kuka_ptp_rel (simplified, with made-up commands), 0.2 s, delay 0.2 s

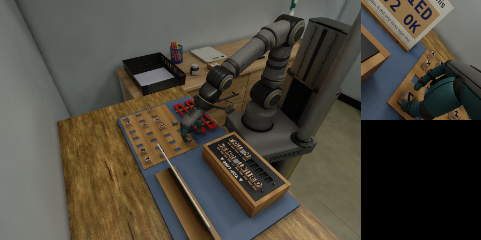R joints -8 -7 12 118 -7 32 13, 444 148 53, 0 0 -100, 97 22 0, 10, tips 19 20 105, 18 58 105, 4 28 69. Torso joints 381. Base. Camera 601 609 550, -19 -73 -65, -96 27 -1

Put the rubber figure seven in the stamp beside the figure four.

PTP_REL {A1 0.01, A2 0.12, A3 0.02, A4 -0.05, A5 -0.07, A6 -0.06, A7 0.06}
